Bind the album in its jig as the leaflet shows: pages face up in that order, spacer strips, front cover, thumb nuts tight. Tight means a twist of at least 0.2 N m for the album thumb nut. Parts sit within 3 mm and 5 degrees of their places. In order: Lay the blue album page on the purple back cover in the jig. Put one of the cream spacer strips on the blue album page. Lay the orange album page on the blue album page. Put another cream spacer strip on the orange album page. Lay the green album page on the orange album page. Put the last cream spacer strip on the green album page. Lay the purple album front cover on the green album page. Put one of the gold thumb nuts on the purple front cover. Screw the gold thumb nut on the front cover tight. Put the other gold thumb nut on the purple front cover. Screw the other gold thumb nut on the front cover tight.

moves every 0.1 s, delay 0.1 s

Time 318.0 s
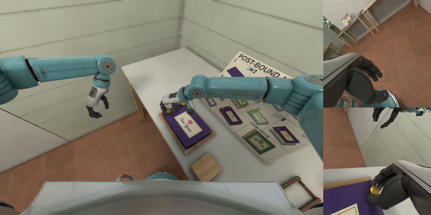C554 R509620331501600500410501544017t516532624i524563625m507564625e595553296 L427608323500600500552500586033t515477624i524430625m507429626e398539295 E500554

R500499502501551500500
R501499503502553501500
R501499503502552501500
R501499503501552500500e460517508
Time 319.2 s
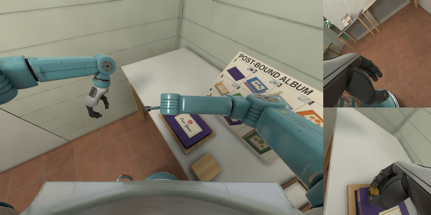C554 R508619331500600500521499598017t515531624i524562625m506563625e576570297 L427608323500600500552500586033t515477624i524430625m507429626e398539295 E500554

R500500500500474499500t500499500i500501500m500501500
R500500500500458499500t500498500i500501500e535481496
R501500499499449500500t499499499i500502499m500502499
R500500499499446500500t499498500i500503500m500503500
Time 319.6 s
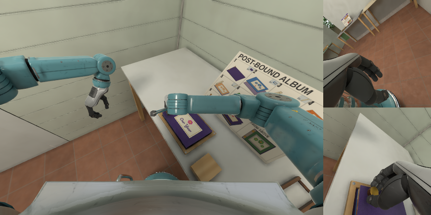C554 R508619331501600501478499598021t515528625i524564625m506564625e588564296 L427608324500600500552500586033t515477624i524430625m507429626e398539295 E500554

R500501499499446500500t500497500i500504500m500504500
R500500499499447500500e515466504
R500499500499453501500
R501499501499460501500
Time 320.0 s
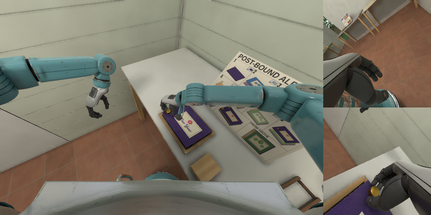C554 R508620330502600500422501562027t515526624i524569625m506568625e595556296 L427608324500600500552500586033t515477624i524430625m507429626e398539295 E500554

R500499501499464501500
R500499501500464501500
R499500501500463501500
R499500501499460500500m501501500
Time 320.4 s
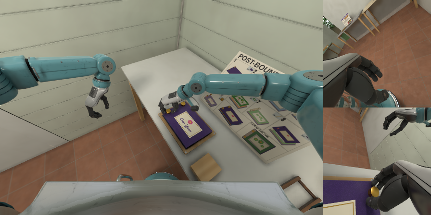C554 R508619330501600500401501512028t515525624i524568625m506568625e592550298 L427608323500600500552500586033t515477624i524430625m507429626e398539295 E500554

R499500500499454500500
R500499500500450500500
R500500500500448500500
R500500500500457500500
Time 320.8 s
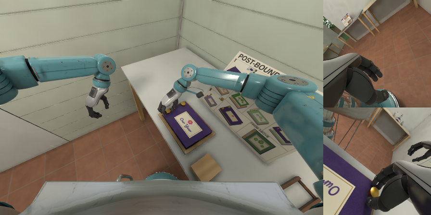C554 R508619330501600500414501449029t515525624i524568625m507569625e580556302 L427608323500600500552500586033t515477624i524430625m507429626e398539295 E500554

R499500500500477500500
hold
R501500500
hold
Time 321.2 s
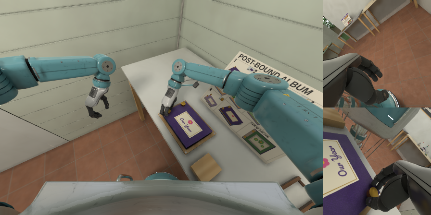C554 R508619330500600500440500420029t515525624i524568625m507569625e568556304 L427608323500600500552500586033t515477624i524430625m507429626e398539295 E500554

hold
R501500502500502499500t500505500i500495500m500495500
R502500502500505499500
R501500502500511500500t500505500i500495500m500495500e511498499
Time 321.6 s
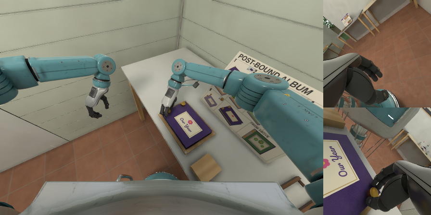C554 R508619331501600500439500421027t515526624i524567625m507568625e568556304 L427608323500600500552500586033t515477624i524430625m507429626e398539295 E500554

R500501501500518500500t500505500i500495500m500495500
R501501501501532500500t500502499i500499499m500498499
R501500500501544500500t501509497i499496498m499495497e545497489
R501500500501549501500t502515495i498493497m499492496
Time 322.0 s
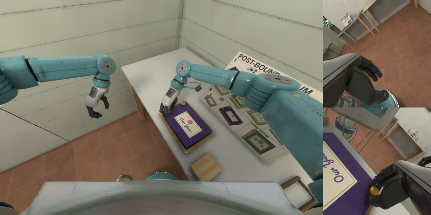C554 R509619331502600500415502448019t515530624i524563625m507565626e582556301 L427608324500600500552500586033t515477624i524430625m507429626e398539295 E500554

R500500501501548501500t502517495i498491498m499491497
R500500501500544501500m500491497e526484492
R500500501500539501500t501515495i498491497
R500500500500536501500e514499493
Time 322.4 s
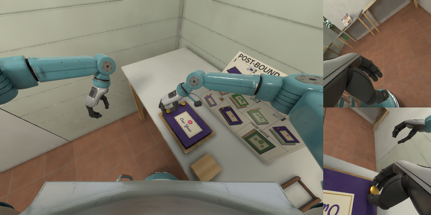C554 R509620331502600500401502512017t516532624i524563625m506564625e593550298 L427608324500600500552500586033t515477624i524430625m507429626e398539295 E500554

R500500500500537501500e511520489
R500500501500541500500
R500500501501546500500
R500499502502550500500
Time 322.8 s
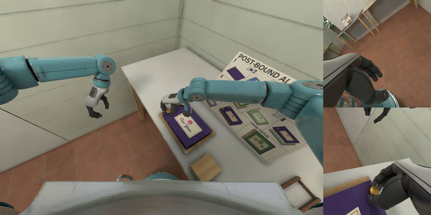C554 R508620331501600499423502563017t516531624i524563625m506564625e595559295 L427608324500600500552500586033t515477624i524430625m507429626e398539295 E500554

R501499502502552501500
R501499502501553500500
R501499502501553500500e460517509
R501499502501546500500
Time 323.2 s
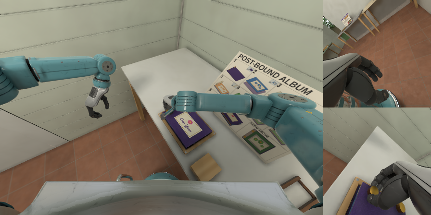C554 R508620331500600500487500599017t516531624i523563625m506563625e582569296 L427608324500600500552500586033t515477624i524430625m507429626e398539295 E500554

R501499501501527499500
hold
hold
Rt499517495i499492498m500494497
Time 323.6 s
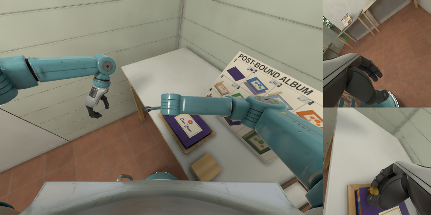C554 R508619331500600501521499598017t516530624i523562625m506562625e576571297 L427608323500600500552500586033t515477624i524430625m507429626e398539295 E500554

Rt500511497i500495499m500496498
R501500500500496500500t500503500i500499500m500499500e504495502
R500500499500488500500t500499500i500501500m500501500e511492501
R500500499499470500500t500499500i499502500m500501500
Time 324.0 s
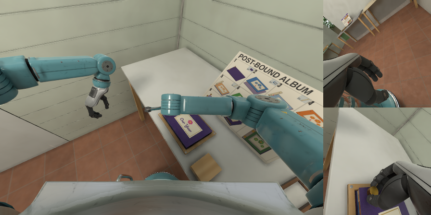C554 R508619331500600501517499599019t516529624i524563625m507563625e576570297 L427608323500600500552500586033t515477624i524430625m507429626e398539295 E500554

R501500499499454499500t500498500i499502500m500502500
R501500499499448499500t500498500i500503500m500502500e539477494
R500500499499447500500t500498500m500503500
R500501499499447501500
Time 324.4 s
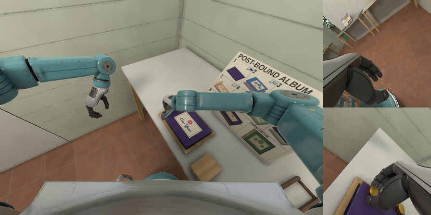C554 R508620331502600500447501585024t516527624i524567625m507566625e592561295 L427608324500600500552500586033t515477624i524430625m507429626e398539295 E500554

R500501499499449501500e513467504
R500499500499456501500
R501499501499462501500i500499500
R500499501499464501500
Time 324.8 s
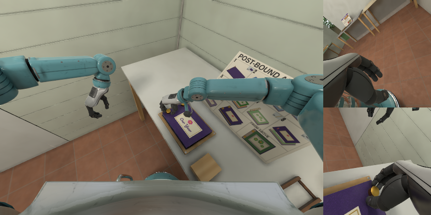C554 R508620330502600500409502541026t516526624i524567625m507567625e595552296 L427608323500600500552500586033t515477624i524430625m507429626e398539295 E500554

R500499501500464500500t499499500i500501500m500501500
R499500500500463500500e485522502
R500500500499459501500t499499500i500502500
R500501500499453500500
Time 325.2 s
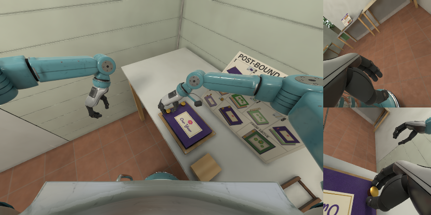C554 R508620330501600500401501489027t516526624i524567625m507568625e591553298 L427608324500600500552500586033t515477624i524430625m507429626e398539295 E500554

R499500500500449500500
R499500500500448500500
R500499500500457500500
R500499500500477499500
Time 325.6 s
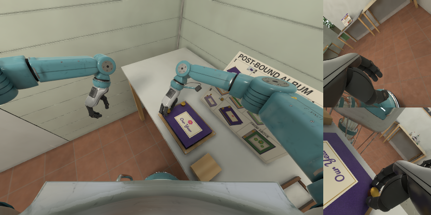C554 R508619330500600500433499426028t515525624i524568625m507568625e574558302 L427608323500600500552500586033t515477624i524430625m507429626e398539295 E500554

hold
R501500501501499499500
hold
hold
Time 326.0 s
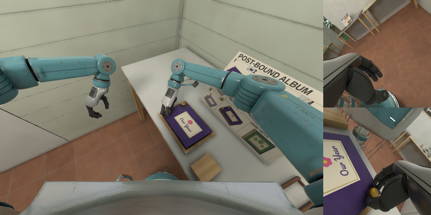C554 R508619330500600500443500418028t515525624i524568625m507568625e567558304 L427608324500600500552500586033t515477624i524430625m507429626e398539295 E500554

R501501501500502500500t500505500i500496500m500495500
R502501502500505500500
R501500501500511500500t500505500i500496500m500495500
R500500500500518500500t500504500i500496500m500499500e520498497
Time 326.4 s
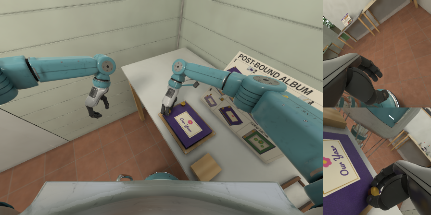C554 R509619331501600500439500421021t515529624i524565625m507565626e568558304 L427608323500600500552500586033t515477624i524430625m507429626e398539295 E500554

R501500500500532500500t500499500i500496500m500500499
R501500501501544500500t500501499i500501500m500498499
R501500501501551500500t501509498i499497499m499493498e547497486
R500500501500552501500t502518494i498492497m499489496
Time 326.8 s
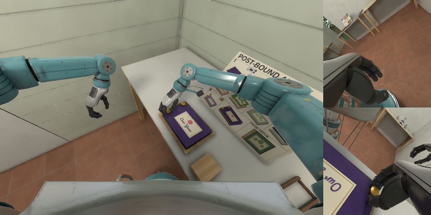C554 R509620331502600501405502470020t515531624i524564625m507566626e585557300 L427608324500600500552500586033t515477624i524430625m507429626e398539295 E500554

R501500501500547501500t502523492i498488496m499486495
R501500501501541501500
R500500501501538501500t501520493
R500500501501537500500
